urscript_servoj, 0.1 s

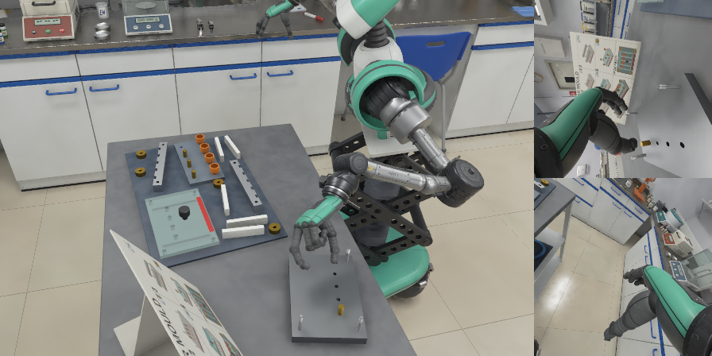R joints 15 79 39 137 86 -98 40, 390 -308 207, 0 0 -100, 100 0 0, 96, tips 15 -12 123, 21 106 124, 4 106 125, -13 107 122, -28 104 102. L joints -44 45 77 123 34 -70 -6, 288 696 105, -17 66 -73, -93 -35 -10, 54, tips 15 -7 124, 24 -76 125, 6 -76 125, -10 -40 65, -22 -39 59. Torso joints 162. Base. Camera 398 1368 844, 0 -79 -61, -100 -2 3
servoj([0.2642, 1.3831, 0.6764, 2.3951, 1.5033, -1.7189, 0.7059]) # right
rq_move(0) # right
set_thumb([0.015, -0.012, 0.123]) # right
set_index([0.021, 0.106, 0.124]) # right
set_middle([0.004, 0.106, 0.125]) # right
set_ring([-0.013, 0.107, 0.122]) # right
set_little([-0.028, 0.104, 0.102]) # right
servoj([-0.7626, 0.7853, 1.3480, 2.1436, 0.5990, -1.2240, -0.0971]) # left
rq_move(112) # left
set_thumb([0.015, -0.007, 0.124]) # left
set_index([0.024, -0.076, 0.125]) # left
set_middle([0.006, -0.076, 0.125]) # left
set_ring([-0.010, -0.040, 0.065]) # left
set_little([-0.022, -0.039, 0.059]) # left
set_torso([0.162])
set_base([0.000, 0.000, 0.0000])

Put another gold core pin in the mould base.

servoj([0.2661, 1.3856, 0.6772, 2.3936, 1.5063, -1.7186, 0.7062]) # right
servoj([-0.7419, 0.8566, 1.3233, 2.2030, 0.6558, -1.3012, -0.0168]) # left
rq_move(161) # left
set_thumb([0.015, -0.019, 0.124]) # left
set_index([0.024, -0.066, 0.125]) # left
set_middle([0.006, -0.071, 0.125]) # left
set_ring([-0.010, -0.040, 0.066]) # left
set_little([-0.021, -0.039, 0.059]) # left
set_torso([0.161])
set_base([0.000, 0.000, -0.0001])
